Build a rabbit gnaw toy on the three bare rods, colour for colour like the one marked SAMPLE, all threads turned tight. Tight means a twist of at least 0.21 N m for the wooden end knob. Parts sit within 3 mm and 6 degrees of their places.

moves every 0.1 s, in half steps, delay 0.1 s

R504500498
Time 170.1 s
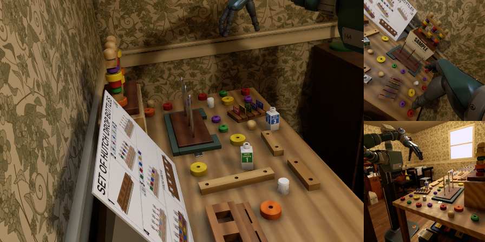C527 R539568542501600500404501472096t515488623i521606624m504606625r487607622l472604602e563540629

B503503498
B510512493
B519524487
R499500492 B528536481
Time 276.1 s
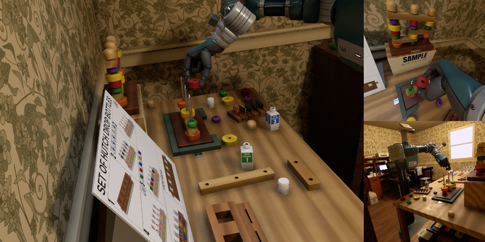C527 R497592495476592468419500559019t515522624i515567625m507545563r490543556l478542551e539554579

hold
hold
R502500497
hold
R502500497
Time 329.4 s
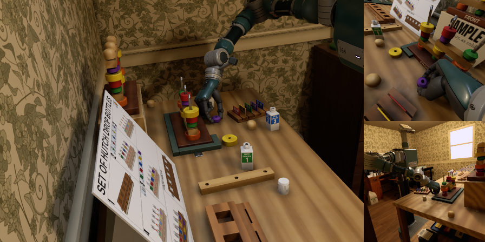C527 R513638523525591468422500437015t515525624i515566625m506543565r491540558l479540553e567562612

R504480498m500501498r499501499l500501499
R505460496
R506442495
R509422487m500501500r500501499e510472510
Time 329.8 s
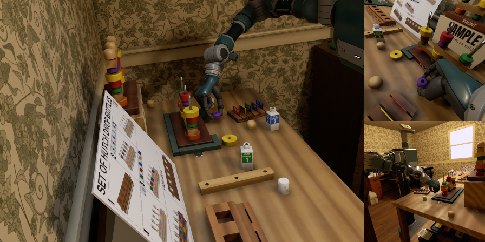C527 R514633522525591468422500437016t515525624i515566625m506544563r490541557l478541552e568561613

R510404475e507468505
R500392458e490466493
R482388443e467462474
R456392431e445458453
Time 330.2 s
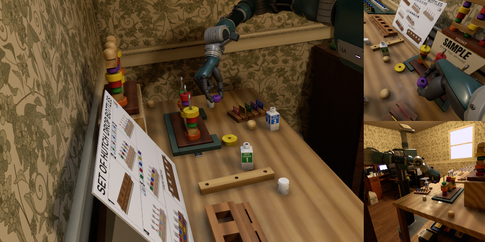C527 R514614517525592468422500438016t515525624i515566625m506545563r490542556l478541551e569555613

R433402425
R420422423
R416444425
R425464436499500502500
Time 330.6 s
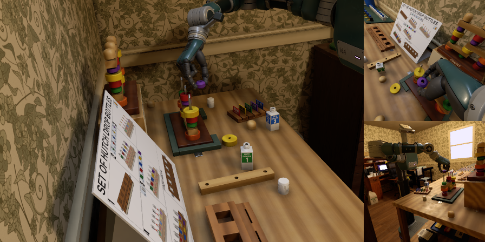C527 R496595501526591469422501437016t516525624i515566625m506545563r490542556l478541551e552546597

R445480453
R470490473e477496466
R489496487
hold
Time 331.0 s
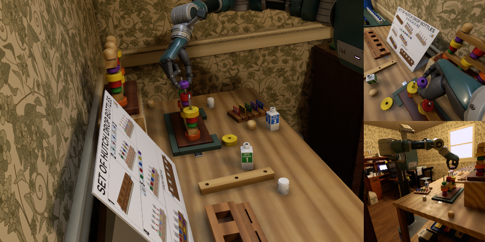C527 R488592494526591469422500437016t516525624i515566625m506545563r490542556l478541551e547546590

hold
R503500500
hold
hold
R503500500
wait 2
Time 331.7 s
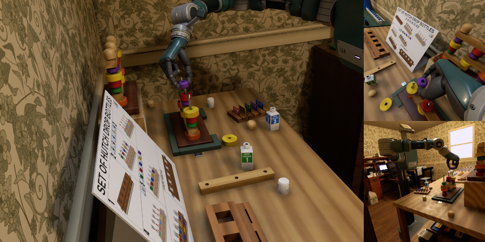C527 R488592495525591468422500437016t516525624i515566625m506545563r490542556l478541551e546545590

hold
R512502487
R521506474
R525508469
R520506475
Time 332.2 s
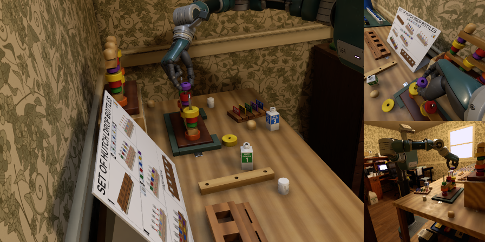C527 R490593491525591468422500437016t516525624i515566625m506545563r490542556l478541551e546545589

R512508487
R506510495
R503518500
R501526498
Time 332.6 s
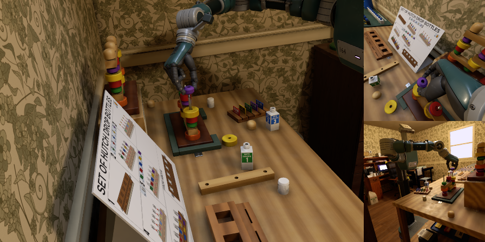C527 R492595489525591468422500437016t516525624i515566625m506545563r490542556l478541551e545545588

R501550498e497516498
R502568497
R504558498
R503532500
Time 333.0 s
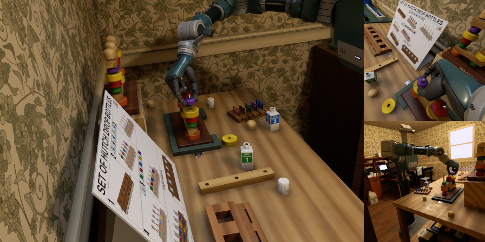C527 R492607489525591468422500437016t516525624i515566625m506545563r490542556l478541551e544550587

hold
hold
R502500497
hold
Rt500509498i501491498r500501500
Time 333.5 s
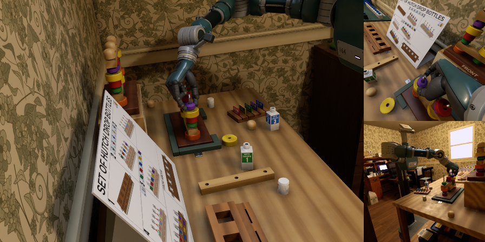C527 R492608489525591468422500437016t516525624i515567625m506545563r490543556l478541551e544550587

Rt500503500i500497500
R503502500t500499500i500501500r500499500
R503500500t500499500i500501500r500499500
R503498500t500498500i500502500
R498482503t500498500i500502500
R496468509t500495500i500506500m500499502r500500501l500499501
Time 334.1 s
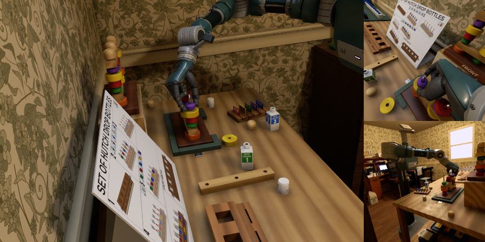C527 R492608489525591468422500437019t516523624i515569626m506545563r490542556l478541551e544551588

R507450505t500489500i500512500m500499505r500498503l500499504
R529444494500496500500t500485500i500516500m500500506r500499506l500499503
R564452482502482501500m500500506r500499504l501499506e509474509
R595472477503470502500m500500506r500500503
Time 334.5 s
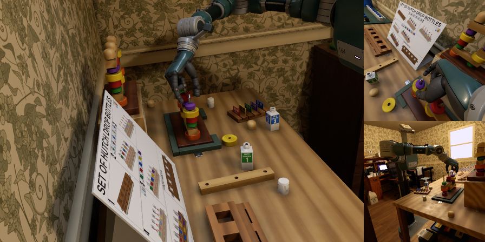C527 R493600490525591468423499437035t516512624i515581626m506544567r490540560l478540554e546548589

R607506481505460503500i500502500m500499505r500500502
R602538485505454506500r500500502l500500502
R577576486505450506500t499500500r500500502
R554600482504450505500r500500502e482558480
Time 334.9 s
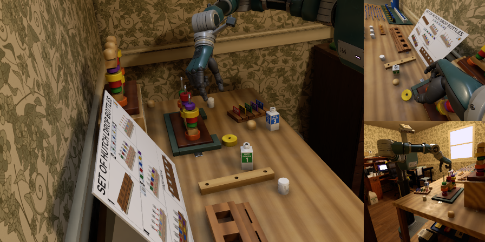C527 R513600487529593478441500419045t516506624i515587626m506544574r490540563l479539559e547547591

R531612481502456504500r500500502e477560466
R517606483502466504500
R507582490500480503500
R505554496
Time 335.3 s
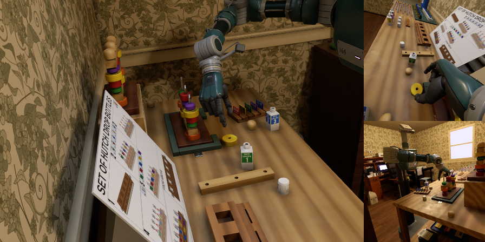C527 R520621484531594489468500405044t515506624i515587626m506543574r490540566l479539560e543559586

R504526498
R504510498502500501500
R501500498
hold
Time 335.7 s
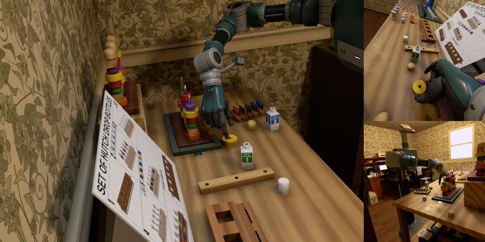C527 R521628483531595491472500404044t515506624i515587626m506543574r490540566l479539560e543563584

hold
hold
R503520500t500505500i500496500
R504538501
R504546501i500496500
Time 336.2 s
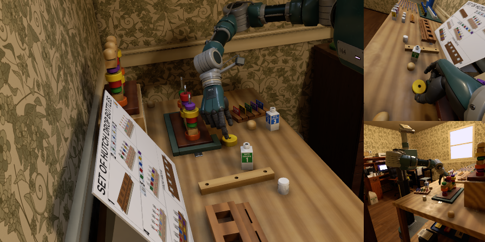C527 R520629484531595491472500404043t515507624i515586626m506543574r490540566l479539560e543564584

R503538500t500504500i500496500
R503528500t500504500i500496500
R501514498i500496500
R501504498t500504500i500495500
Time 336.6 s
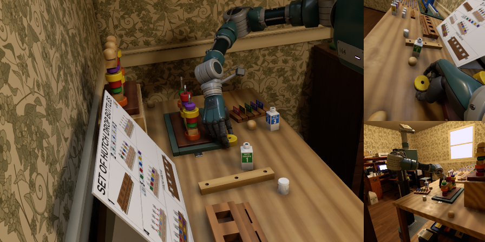C527 R521637484531595491472500404034t515513624i515580626m506543574r490540566l479539560e543568583

Rt500504500i500495500
R503500500t500504500i500494500
Rt501500500i500498500
Rt501504500i501494499m500500499r500500499l500500499
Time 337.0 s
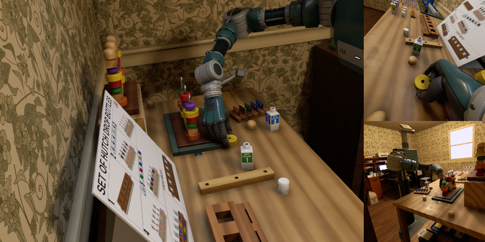C527 R521638484531595491472500404029t515516624i515576626m506543574r490540566l479539560e543569583

Rt501509499i501490498m500500497r500500497l500500497
R502498497t500512498i501489498l501500497
R504488498m500500497r500500497
R503474500t500513498i501488498m500500497r500500497l501501498e499484502
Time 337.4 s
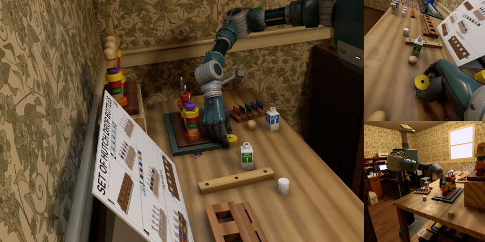C527 R521638484531595491472500404027t515516624i515574625m506544571r490540563l479539557e543568583

R507454505m500500497l500500498e503474512
R509440511500502500500m500500497r500500497l500500498e508468520
R509426529500506500500m500500497r500500497l500500498e520460541
R505418551500512500500e530456554
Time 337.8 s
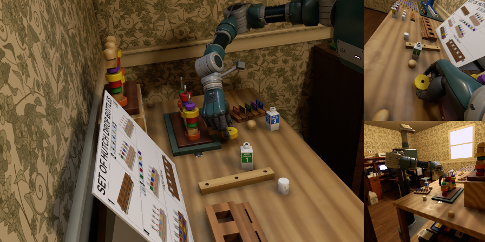C527 R522628486531595490471500404027t514517624i515574625m506544567r491540560l479540554e545562588

R489412571500518500500m500500497r500501498l500501498
R469412581500522500500
R449412582500526500500
R437414578500528497500t501512498m500501498r499501499l500501499
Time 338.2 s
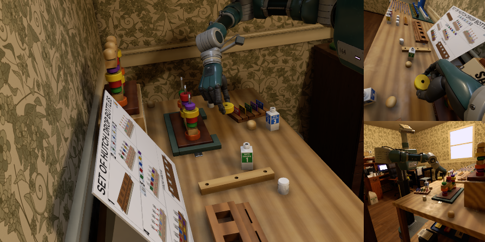C527 R517611500529595486459499409027t514517624i515574625m506544564r491541558l479541552e554554601

R426418575501526498500e526476526
R419426575500522500500e517474514
R412436575500516500500r500501499l500500499
R408450577500510500500
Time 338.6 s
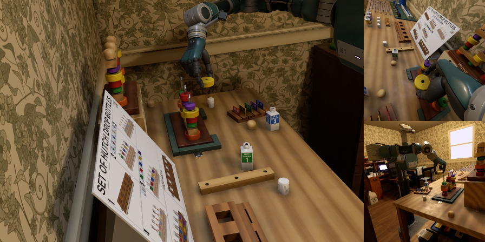C527 R504597514527595482445499417027t514517624i515574625m506545563r490541557l478542552e558550604

R407472571
R416494563
R436508545
R457510529
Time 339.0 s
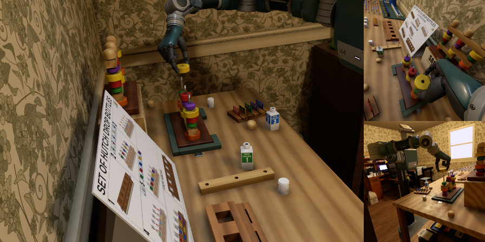C527 R483591531526594480441500419027t514517624i515574625m506545562r490542556l478542551e554551600

R483508513
R496502502
R503498500
hold
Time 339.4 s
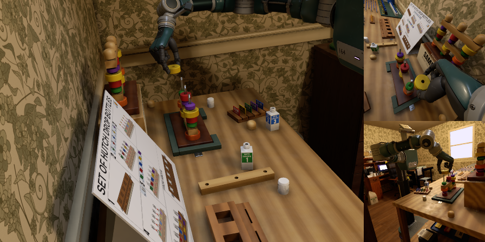C527 R479592534526594480441500419027t514517624i515574625m506545562r490542556l478542551e553551599

R505498496
R518502486e502496504
R530504475e506496509
R534506473e507500510
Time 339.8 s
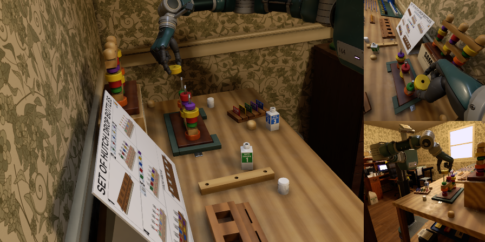C527 R481593532526595481441500419027t514517624i515574625m506545562r490542556l478542551e553551599

R529508477e509500509
R517510487e507502505
R507508493
R502514497
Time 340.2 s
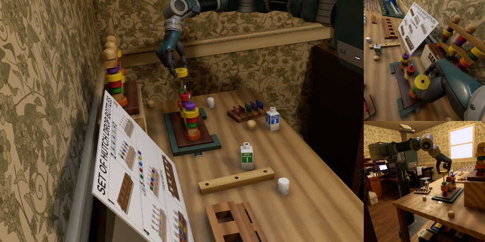C527 R485594529526595481441500419027t514517624i515574625m506545562r490542556l478542551e555550601

R502524497
R501550498
R503568500
R503558500
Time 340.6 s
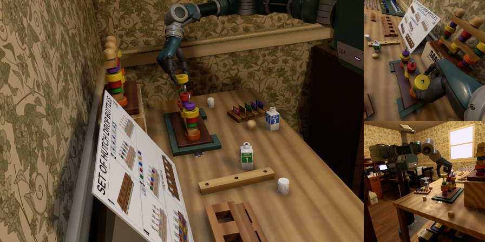C527 R485602528526595481441500419028t515517624i515574625m506545562r490542556l478542551e555553601

R503532500
R502510497
hold
hold
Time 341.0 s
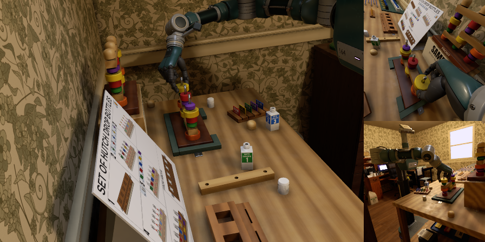C527 R485608528526595480441499419028t515517624i515574625m506545562r490542556l478542551e555556601

hold
Rt501506499i501494499
R503502500t500501500i500500501
Rt500499500i500501500
R501496498t500499500i500502500
R497478498t500498500i500502499
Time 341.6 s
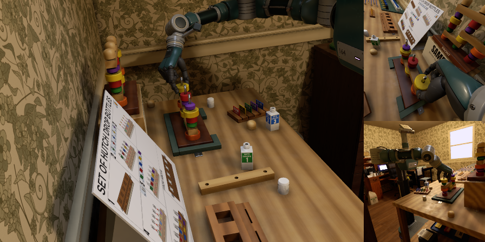C527 R485609529526595480441500419030t515515624i515576626m506545562r490542556l478542551e555557601

R492458494t500497500i500502500
R501436471t500492500i500509500m500499504r500500503l500499503e489474487
R513428448t500494500i500508500m500499506r500499504e487466483
R517438438502498501500m500501507r500497505l501498506e485468480
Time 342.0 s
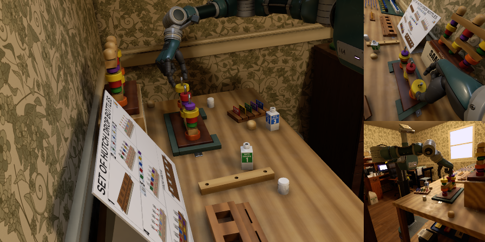C527 R484599525526595480441499419038t515510624i515582626m506544565r490542558l478541552e554554600

R516464450m500500506r500499505e485480480
R510484473m500500505r500500504l500500503e493494490
R505492489m500499504r500501503l500500502
Rr500500502l500500502
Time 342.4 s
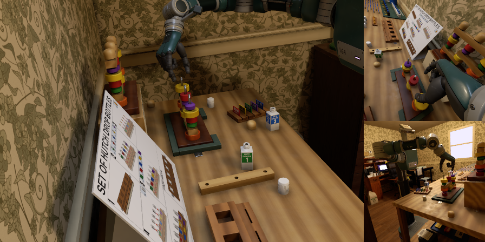C527 R486593517526595481442500419042t515508624i515585625m506544572r490541564l478540557e551549597

Rr500500502
hold
Rt500498501i501503501m500500505
Rt500492501i503509501m499502521
Rt500486500i506516500m499522542
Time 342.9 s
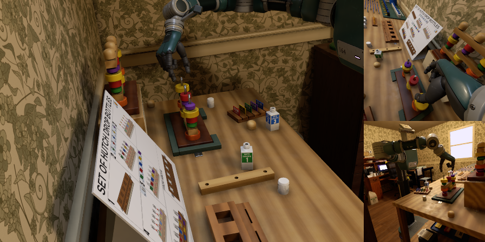C527 R486592517526595481442500419044t515506625i516588626m506543578r490541566l478539559e551549597

Rt500484498i506516498m500555543
Rt500488498i505510498m501553527
Rm501539508
Rm501517500
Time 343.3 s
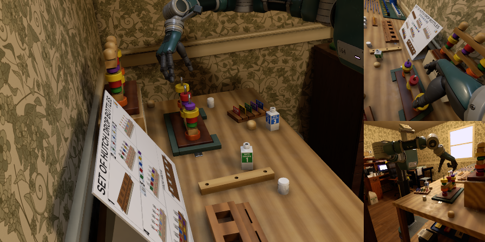C527 R486592517526595481442500419096t515488623i523605625m506599626r490541566l478539559e551549597

hold
R503500495t500503501i500497501m500498499
R504502481t500508502i500491501m500490500
R506502460t500511501i500489501m500488500
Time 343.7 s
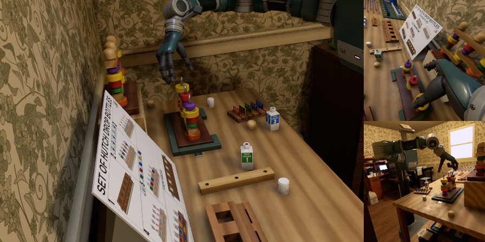C527 R486593517526595481442500419096t515489623i523604625m506603625r490541566l478539559e551549597

R514504429t500512501i501489500m500488500
R521508402t500510500i501490500m500488500e471492457
R534516384502494501500t500510500i500490500m500488500e467492447
R544522377500488503500t500510500i500489500m500489500e462496436
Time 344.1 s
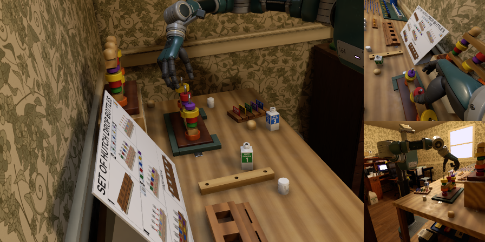C527 R489594502526595481442500419069t515503625i524588626m506587625r490541566l478539559e547548591

R551532377503476507500t500510500i500496500m500495500e461506428
R555542382503466510500t500503500i500496500m500497500e461516420
R556550385505458511500t500502500i500497500e463526412
R556552388503454512500t500499500i500499500e466530404
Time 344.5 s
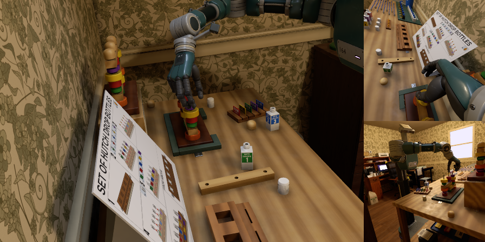C527 R498602477525596488458500409052t515513625i524581626m506579625r490541566l478539559e539548577

R554552386502450514500t501505499i500498499m500497499r500500499l501500499
R555556389502450514500t500501500i500499500m500499500r500499500l501500500
R555558389502452514500t500502500i500498500m500499500
R555560392501454513500i500500501m500501500r500500501e495540390
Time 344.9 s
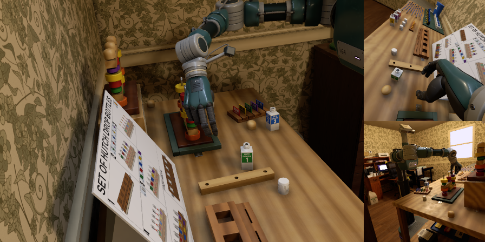C527 R508613455519598498492500400048t515515624i524578625m506577625r490540565l479539559e533555557

R552558400499460512500i500501500m500501500e501536392
R545554414499468509500i500501500
R533546437498478506500
R521532461499488504500
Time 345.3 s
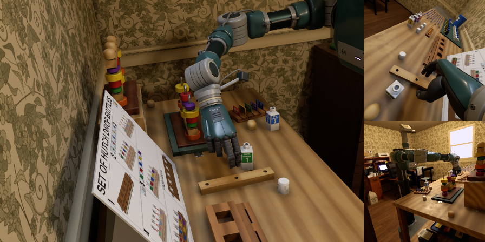C527 R517624436512599502519500402048t515515625i524579626m506578625r490540566l479539559e532563535

R510518483
R505506493
hold
hold
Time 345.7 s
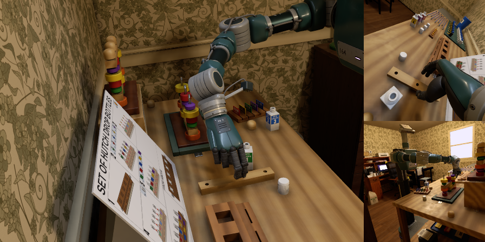C527 R519628432510599502522500402048t515515625i524579626m506578625r490540566l479539559e533567529

R503520502t500505500i500494500m500495500
R505538503
R505548503t500505500i500494500m500495500
R504540501t500505500i500494500m500495500
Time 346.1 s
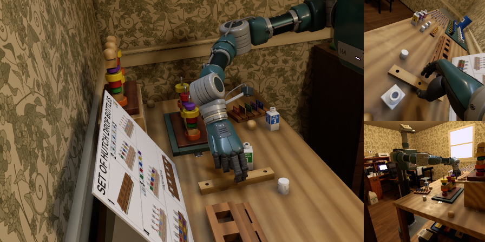C527 R519633432510599502522500402039t515519625i524573626m506574625r490540566l479539559e534569530

R503526500t500505500i500494500m500495500
R503514500t500505500i500493500m500495500
Rt500505499i500493499m500495500
R503502500t500502499i500498499m500495500
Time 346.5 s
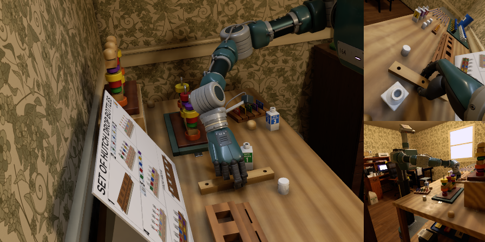C527 R519638432510599502522500402028t515524625i524567626m506568625r490540566l479539559e534573529

Ri500498499m501500500
Rt501508498i499495499m500499499r500500499
Rt501515497i499492499m500496498r500500497l500500497
R503500500t502519495i498490497m499492497
R503498500r500500497e501496498
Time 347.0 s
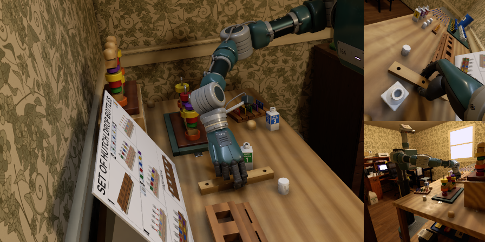C527 R519638432510599502522500402025t515526624i524565626m506566625r490540564l479540557e534573529

R503488500t502517496r500500497l501500498e500490503
R502472501500502500500r500500497l501501498e497480505
R497452508500510500500r500500497l500501498e491466516
R488434516500518500500
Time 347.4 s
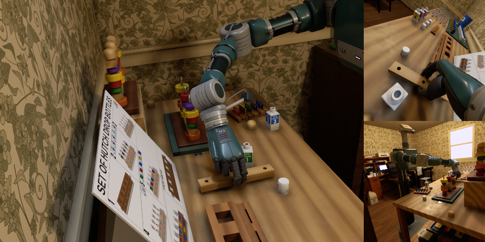C527 R519634433510599502521500402025t515526624i523565625m506566625r490540561l479540555e534571530

R476422530499530502500r500501497l500500498
R465414546500540500500
R452414564500550500500l500501498
R442416577500560500500r499501498e502416583
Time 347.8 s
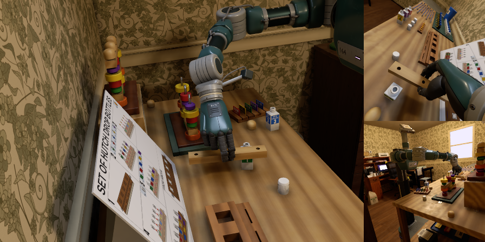C527 R513619440510599500498500400025t515526624i523565625m506566625r491541558l479540553e532559539

R439424585498566499500e511410584
R440428590498570499500
R444436592500572500500r500502499l500500499
R446438596500572500500
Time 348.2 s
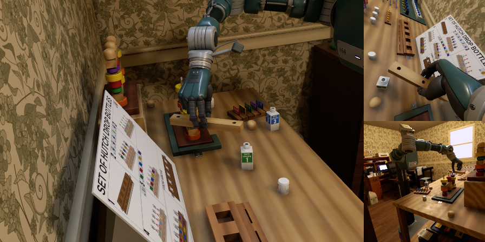C527 R501604458509599494453499412025t515526624i523565625m506566625r490542556l478541552e534542557

R451442600501572498500
R453448607501572498500e535444557
R456458613500568500500e536454556
R459470618500564500500e537468558
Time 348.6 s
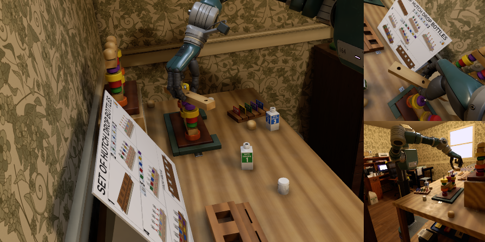C527 R490593479506599491416500446025t515526624i523565625m506566625r490543556l478541551e541528570

R467486619500556500500e531488559
R474500609501546498500e528498554
R484508584503530500500
R491510557503518500500
